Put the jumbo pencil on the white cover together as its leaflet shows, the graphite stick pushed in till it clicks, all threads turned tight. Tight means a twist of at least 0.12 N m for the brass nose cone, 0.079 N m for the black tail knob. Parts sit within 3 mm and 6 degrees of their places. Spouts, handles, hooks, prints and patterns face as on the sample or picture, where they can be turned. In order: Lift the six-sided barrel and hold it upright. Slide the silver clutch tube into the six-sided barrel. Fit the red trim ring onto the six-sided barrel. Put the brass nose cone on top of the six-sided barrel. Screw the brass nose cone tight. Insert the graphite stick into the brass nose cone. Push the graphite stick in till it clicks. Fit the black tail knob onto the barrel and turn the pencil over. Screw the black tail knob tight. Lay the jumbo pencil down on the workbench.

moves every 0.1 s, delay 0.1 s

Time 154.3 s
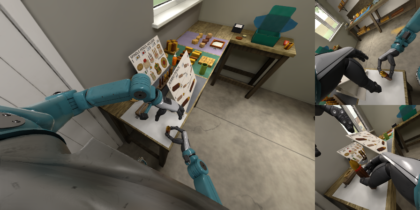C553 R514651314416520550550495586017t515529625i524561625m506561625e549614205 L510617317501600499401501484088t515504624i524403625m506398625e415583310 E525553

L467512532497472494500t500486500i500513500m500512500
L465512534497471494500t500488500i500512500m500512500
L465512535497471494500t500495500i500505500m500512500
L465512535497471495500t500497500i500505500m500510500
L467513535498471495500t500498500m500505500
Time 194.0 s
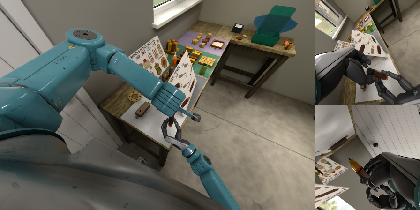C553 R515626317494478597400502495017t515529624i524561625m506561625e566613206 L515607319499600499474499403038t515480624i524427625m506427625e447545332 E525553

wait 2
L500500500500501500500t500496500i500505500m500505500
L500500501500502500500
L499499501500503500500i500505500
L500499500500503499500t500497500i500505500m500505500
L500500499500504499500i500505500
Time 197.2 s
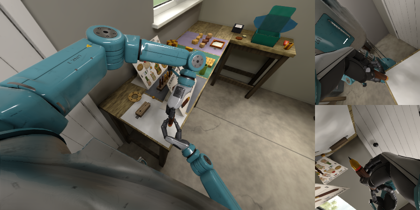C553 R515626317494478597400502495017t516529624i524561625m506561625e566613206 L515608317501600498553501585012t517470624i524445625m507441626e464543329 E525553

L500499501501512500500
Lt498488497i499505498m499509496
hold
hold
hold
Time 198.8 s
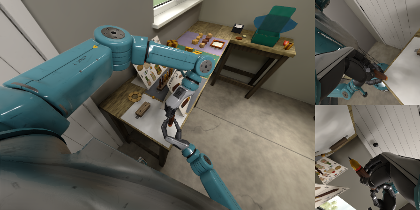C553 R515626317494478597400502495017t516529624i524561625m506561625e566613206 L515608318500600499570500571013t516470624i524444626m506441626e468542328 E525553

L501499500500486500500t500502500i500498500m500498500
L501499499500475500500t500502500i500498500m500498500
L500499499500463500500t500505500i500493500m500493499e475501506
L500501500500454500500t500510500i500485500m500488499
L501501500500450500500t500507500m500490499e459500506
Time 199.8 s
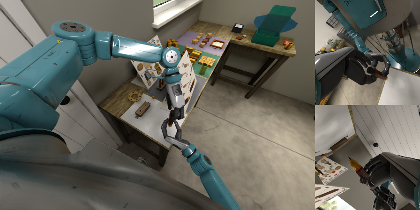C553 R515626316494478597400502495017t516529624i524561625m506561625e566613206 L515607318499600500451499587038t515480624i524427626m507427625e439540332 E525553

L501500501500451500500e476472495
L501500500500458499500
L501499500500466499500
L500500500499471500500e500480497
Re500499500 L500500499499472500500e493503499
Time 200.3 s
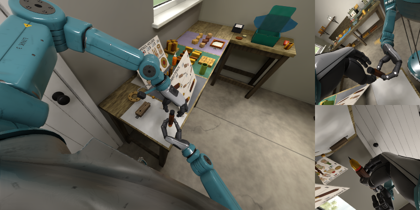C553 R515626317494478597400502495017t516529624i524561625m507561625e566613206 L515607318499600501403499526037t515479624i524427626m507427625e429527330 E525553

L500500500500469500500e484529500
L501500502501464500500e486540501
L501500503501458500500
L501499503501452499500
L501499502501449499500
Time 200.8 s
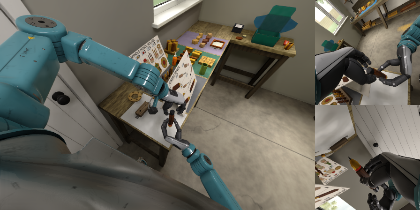C553 R515626317494478597400502495017t516529624i524561625m507561625e566613206 L515607318498600499406498467037t515479624i524427626m507427625e425538329 E525553

L500499501501448499500e540515506
L500500501501452500500
L500500500500461501500e541504502
L499501500500474501500
L499500500501487501500
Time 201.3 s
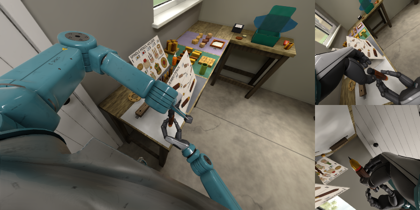C553 R515626317494478597400502495017t516529624i524561625m507561625e566613206 L515607319500600499463499407037t515479624i524427626m507427625e443546332 E525553

hold
L500500500500500500500
hold
hold
hold
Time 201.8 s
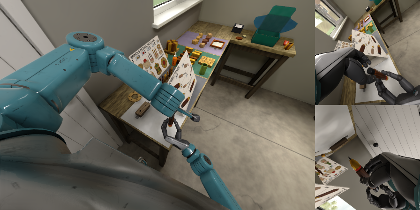C553 R515626317494478597400502495017t516529624i524561625m507561625e566613206 L515607319500600500474500404037t515479624i524427626m507427625e446547332 E525553

hold
L501501500500501500500t500494500i499506500m500505500
L501501500500502500500
L500501500500502500500i500506500m500505500
L500500500500503500500t500495500i500506500m500505500
L500500500500505500500i500506500m500505500
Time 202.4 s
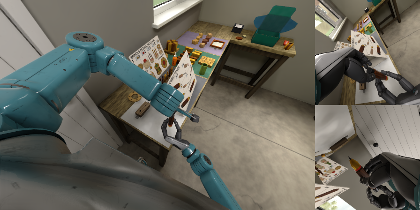C553 R515626317494478597400502495017t516529624i524561625m507561625e566613206 L515607319500600500471500404026t516474624i524433626m506432625e446547332 E525553

L500500500500508500500t500496500i500506500m500505500
L500500500500517500500t500495500i500506500m500505500e483492501
L500500500500528500500t499500500i500506500m500505500
L500500500499536500500i500506500m500505500
L500500499499540500500t500497499i500502499m500501499e464488496
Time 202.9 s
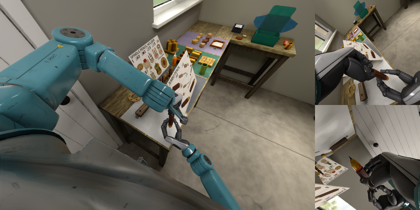C553 R515626317494478597400502495017t516529624i524561625m507562625e566613206 L515607319499600500442500418016t516471625i524442626m506439626e439544332 E525553

L500500499500542500500t501488497i499503498m500502498
L500501499500543500500t501480494i499505497m500505497
L500501499499543500500t501478493i498508497m499508497e486480496
L500500499498541500500i498509497
L501499500499537499500t501481494m499509496e507470500
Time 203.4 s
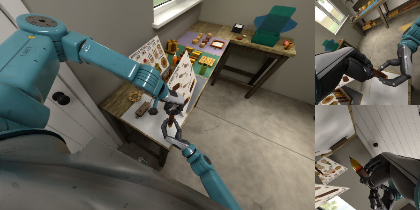C553 R515626317494478597400502495017t516529624i524561625m507561625e566613206 L515608318499600500402499481012t516468624i524443625m506439625e425537330 E525553

L501499501500532499500t501482494
L501499501500530499500e503504501
Re500501500 L501500499500533500500e499531503
L499500499499536500500
L499500499499539500500
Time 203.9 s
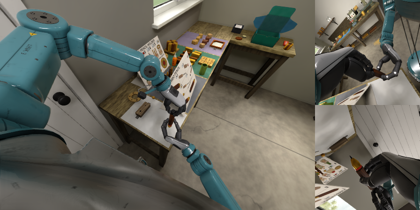C553 R515626317494478597400502495017t517529624i524561625m507561625e566613207 L516608318499600500408499539011t516468624i524443625m506439625e427534330 E525553

L501498498500542499500
L500499498500544499500
L499499499500544500500
L500500500500543500500
L500500499500543500500e540501500
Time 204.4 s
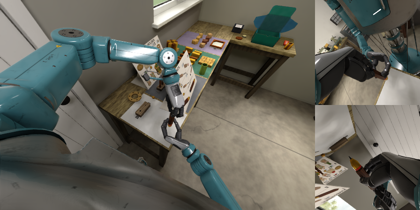C553 R515626317494478597400502495017t517529624i524561625m507561625e566613206 L515607318500600499460501592011t516468624i524443625m506439625e439544332 E525553

L499499499501543500500
L499499500501544500500t499482494
L499500500501544500500e539493495
L500499501501543501500
L500499501501540501500
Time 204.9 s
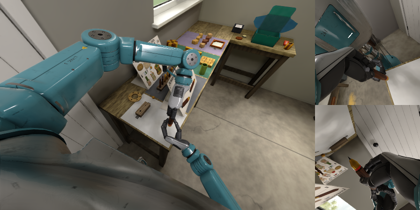C553 R515626317494478597400502495017t517529624i524561625m507561625e566613206 L515608317501600498536501593011t516468624i524443625m506439625e458545330 E525553

L499499501501535500500e523495494
L499499501501523500500
L499499501501510500500
hold
hold
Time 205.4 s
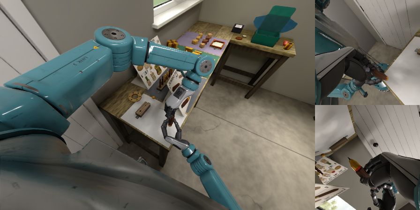C553 R515626317494478597400502495017t516529624i524561625m507561625e565613206 L515608318500600499571501570011t516468624i524443625m506439625e468543328 E525553

hold
L500499500501499500500t500488496i499505498m500506498
L500499500501497500500t500497499i500501499m500501499
L500499500500492500500t500501500i500499500m500499500
L501500499500486500500t500501500i500499500m500499500
L501500499500474500500t500501500i500498500m500498500
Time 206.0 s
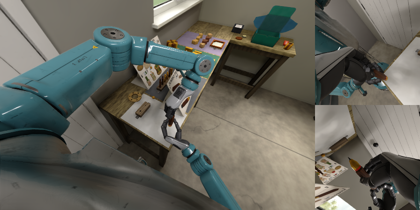C553 R515626317494478597400502495017t516529624i524561625m507561625e566613206 L515608318500600500567500574014t516469624i524442625m506438625e467543328 E525553

L501500499500463500500t500502500i500498500m500498500e477501507
L500500500500455500500t500506500i500490500m500493500
L500500500500450500500t500510500i501484500m500490500
L501499500500448500500t500508500i500488500m500493500e454498504
L501500500500448500500t500504500i500494500m500496500
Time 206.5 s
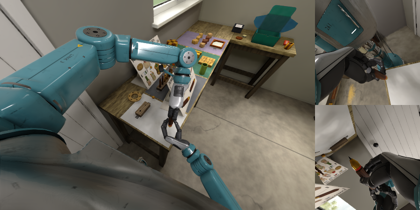C553 R515626316494478597400502495017t516529624i524561625m507561625e566613206 L515607317500600500506500600029t515475625i524432625m506431625e453543331 E525553

L501500500500448500500i499500500e454493499
L500501501500449500500
L500500501500450500500e464484496
L500501501500451500500e473474495
Re501501500 L501500500500457499500
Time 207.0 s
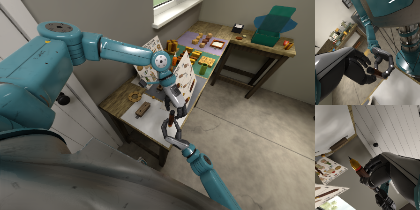C553 R515626317494478597400502495017t516529624i524561625m507561625e566613206 L515608318499600500423499564037t515479625i524427625m506427625e432539331 E525553

L501499500500465499500e494473497
Re501503500 L500500500499469500500e495488498
L501499501499470500500
L500500500500467500500
L500500501500465500500
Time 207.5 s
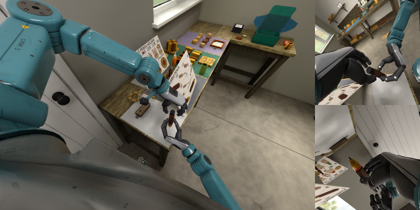C553 R515626317494478597400502495017t516529624i524561625m507561625e566613206 L515607318499600499400499499037t515479625i524427625m506427625e426532329 E525553

L501499502501461499500
L501500502501455499500
L501499502501450499500e528519506
L500499501500448500500
L500500501500452500500
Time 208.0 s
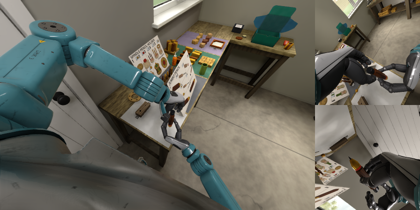C553 R515626317494478597400502495017t516529624i524561625m507561625e566613206 L515607319500600499430500428037t515479625i524427625m506427625e435542331 E525553

L500500500501461500500e540511501
L500500500501474501500
L500500500500487501500
hold
hold
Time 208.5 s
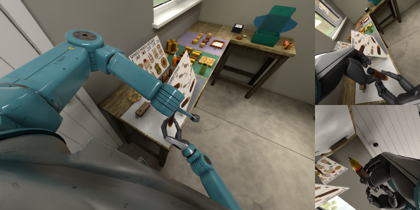C553 R515626317494478597400502495017t516529624i524561625m507561625e566613206 L515607319500600500474500404037t515479625i524427625m506427625e447546332 E525553

hold
hold
hold
L499501500
hold
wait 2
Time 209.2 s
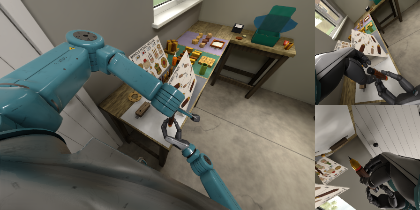C553 R515626317494478597400502495017t516529624i524561625m507561625e566613206 L515607319500600499474499403037t515479625i524427625m506427625e447546332 E525553

L501500499500501500500t500494500i500505500m500505500
L501500499500502500500
L500500500500503500500t500494500i500505500m500505500
L500500500500503500500t500495500i500505500m500505500
L500500500500504500500t500495500i500505500m500505500
L500499500500508500500t500495500i500505500m500505500
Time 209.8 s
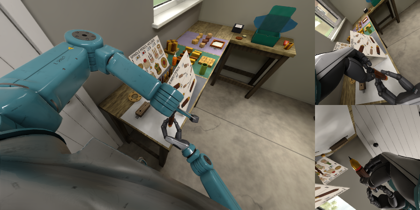C553 R515626317494478597400502495017t516529624i524561625m507561625e566613206 L515607319500600499470499405023t515472625i524434625m506434625e446546332 E525553

L500499500500518500500t500495500i500505500m500505500
L500500500500528500500t500495500i500505500m500505500e472490500
L500500500500536500500t499500500i500505500m501502500
L501500500500540499500t500495498i500502499m500502499e465487496
L501500499499542499500t501487496i499504498m500504498
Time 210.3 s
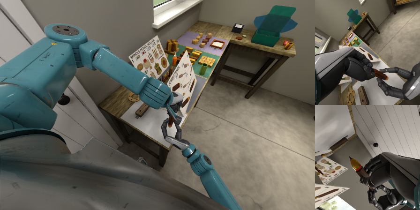C553 R515626317494478597400502495017t516529624i524561625m507561625e566613206 L515607318499600500431499428015t515470625i524440626m506439626e436542331 E525553

L500501499499543500500t502479493i499506497m499507496
L500500499499542500500t502479493i498508497m500508496e486480496
Rt500521493i498490497 L500500499499541500500t501481493m500509496
Re500499500 L501500499499537499500e508469499
L501499500500532499500
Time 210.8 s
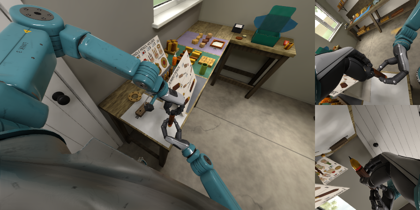C553 R515626317494478597400502495017t517529624i524562625m507561625e566613206 L515607318499600499400499494012t516467624i523440625m506439625e426533329 E525553

L501499501501529500500e505501502
L501500500500532500500e498531503
L500500498499536500500
L499499498499539499500
L500500498500541499500
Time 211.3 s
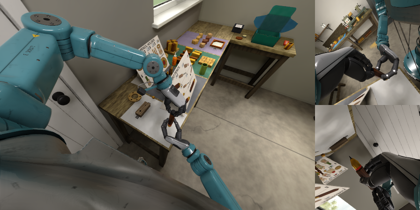C553 R515626317494478597400502495017t517529624i524562626m507561625e566613206 L516607318499600500414499550012t516467624i523440625m506439625e428536330 E525553

L500499499500543499500
L500499499500544500500
L500500499500544500500
L500500499500543500500e539502500
L499499499500543500500
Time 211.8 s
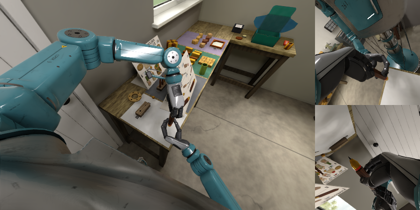C553 R515626317495478597400502495017t516529624i524562626m507561625e566613206 L515608318500600499473501596012t516467624i523440625m506439625e443544332 E525553

L499499500501543500500
L499500500501543500500e537495495
L499500500501544501500
L499499501501541501500e532491493
L500500501501536500500
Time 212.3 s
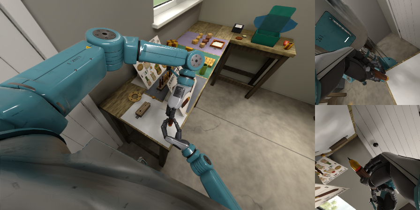C553 R515626317494478597400502495017t515529624i524562626m507562625e565613206 L515608317500600498554502584012t516467624i523440625m506439625e465543329 E525553

L499499501501524500500
L499499500501511500500
hold
hold
hold
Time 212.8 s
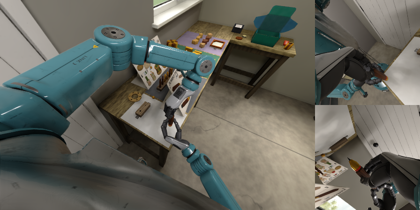C553 R515626317494478597400502495017t515529624i524562625m507562625e566613206 L515608318500600499571501571012t516467624i523440625m506439625e468542328 E525553

hold
hold
L500499500t500482494i499509497
hold
Rt503521493m499490496
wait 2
L500499500500499500500t500487496i499506498m499507497
L500499500500497500500t500496499i500502499m500502499
L500499500500492500500t500501500i500499500m500499500
L500499500500486500500t500501500i500498500m500498500
L501500500500474500500t500501500i500498500m500498500e484500504
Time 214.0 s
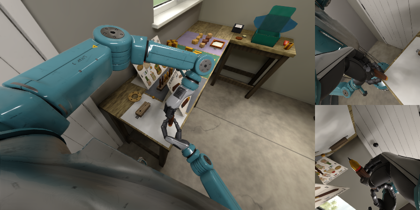C553 R515626317494478597400502495017t515529624i524562625m506562625e566613206 L515607318500600499565500576016t516469624i524439625m506438625e466543329 E525553

L501500500500463500500t500502500i500497500m500498500
L500500500500455500500t500506500i500494500m500495500
L500500499500450500500t500511499i499490500m500491500e459500507
L501500499500448500500t500508500
L501500500500448500500e456495503
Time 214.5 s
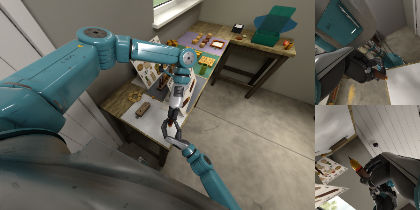C553 R515627317494478597400502495017t516529624i524562626m506562625e566613206 L515608317500600500505500600027t516475624i524432625m506432625e453543331 E525553

L501500501500449500500
L500500501500449500500
L500500501500449500500e463484495
L501500500500450500500e475473495
L501499500500458499500e488466496
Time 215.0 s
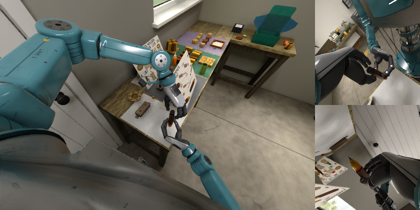C553 R515626317494478597400502495017t516529624i524562626m506562625e566613206 L515607318499600500423499564037t515480625i524427625m506427625e432538331 E525553

Re500500500 L501499500500466499500e496471496
L500499500499470500500e495489498
L500500499499470500500e489512498
L500501501500466500500
L501500503501462500500
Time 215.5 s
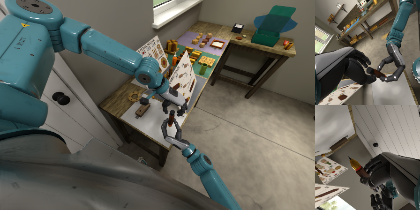C553 R515626317494478597400502495017t516529624i524562626m506562625e566613206 L515607318499600499400499505037t515480625i524427625m506427625e426530330 E525553

L501499503501457500500
L501499502501452499500
L501499501501449499500e531518506
L500500501501448499500
L500500501501454500500e543512504
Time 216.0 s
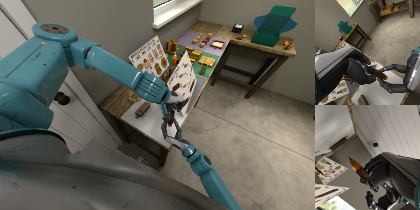C553 R515626317494478597400502495017t516529624i524562626m506562625e566613206 L516607318499600499426499432037t515480625i524427625m506427625e432542331 E525553

L500500501500463500500
L499500500500476501500
hold
hold
L500500500500500500500
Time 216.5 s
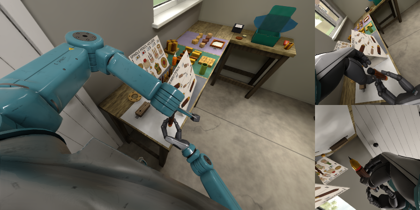C553 R515626317494478597400502495017t516529624i524562626m506562625e566613206 L515607319500600499474499404037t515480625i524427625m506427625e446546332 E525553

hold
Lt500496500i500502500m500503500
L500501500500501500500t500494500i500504500m500505500
L500501500500502500500t500494500m500505500
L500501500500502500500t500495500i500504500m500505500
L500500500500503500500t500495500i500504500m500505500
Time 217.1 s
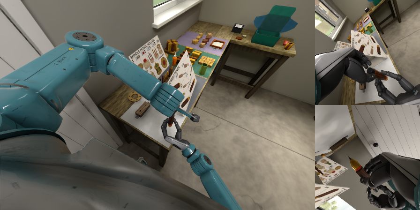C553 R515626317494478597400502495017t516529624i524562626m506562625e566613206 L515607319500600499472499404028t515474625i524431625m506432625e446546332 E525553

L501500500500505500500t500495500i500504500m500505500
L501500500500509500500t500495500i500504500m500505500
L500500500500519500500t500501500i500504500m500505500e482492500
L500500500500529500500i500504501m500505500
L500500500500536500500i500504500m500500499
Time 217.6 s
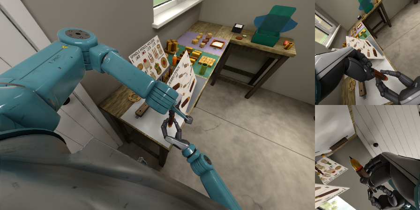C553 R515626317494478597400502495017t516529624i524562626m506562625e566613206 L515607319500600500452499412018t516471625i524437625m506439626e442545332 E525553

L500501499499540500500i500505500m500498500e465488496
L500500499499543500500i500506500
L500500500499543500500i500505500
L500500499499542499500t499496499i500501499m500501499e486480496
L500500499499541499500t500488497i499503498m500505498
